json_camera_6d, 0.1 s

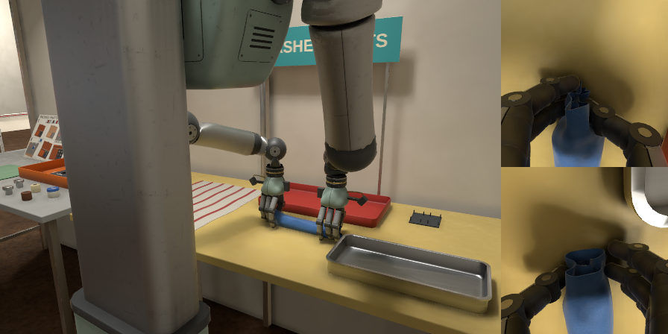R 256 196 1098, 3 97 24, -58 21 -78, 32, tips 0 -22 144, 23 32 148, 0 27 145, -23 45 146. L 83 169 1222, 2 97 24, 59 -20 78, 1, tips 0 3 141, 23 -14 147, 0 -15 143, -23 -46 147. Base. Camera 1281, -2 -97 -24
{"right": {"position": [0.256, 0.196, 1.098], "rotation": [0.812, 0.119, -0.571, -0.582, 0.213, -0.785], "gripper": 0.032, "thumb": [0.000, -0.022, 0.144], "index": [0.023, 0.032, 0.148], "middle": [0.000, 0.027, 0.145], "ring": [-0.023, 0.045, 0.146]}, "left": {"position": [0.083, 0.169, 1.222], "rotation": [-0.809, -0.123, 0.575, 0.588, -0.203, 0.783], "gripper": 0.001, "thumb": [0.000, 0.003, 0.141], "index": [0.023, -0.014, 0.147], "middle": [0.000, -0.015, 0.143], "ring": [-0.023, -0.046, 0.147]}, "base": [0.000, 0.000, 0.000]}

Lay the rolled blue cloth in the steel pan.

{"right": {"position": [0.256, 0.196, 1.098], "rotation": [0.813, 0.118, -0.570, -0.581, 0.211, -0.786], "gripper": 0.010, "thumb": [0.000, -0.009, 0.141], "index": [0.023, 0.024, 0.148], "middle": [0.000, 0.016, 0.142], "ring": [-0.023, 0.046, 0.146]}, "left": {"position": [0.083, 0.169, 1.222], "rotation": [-0.809, -0.123, 0.575, 0.588, -0.203, 0.783], "gripper": 0.000, "thumb": [0.000, -0.004, 0.137], "index": [0.023, -0.013, 0.146], "middle": [0.000, -0.005, 0.139], "ring": [-0.023, -0.045, 0.147]}, "base": [0.000, 0.000, 0.000]}
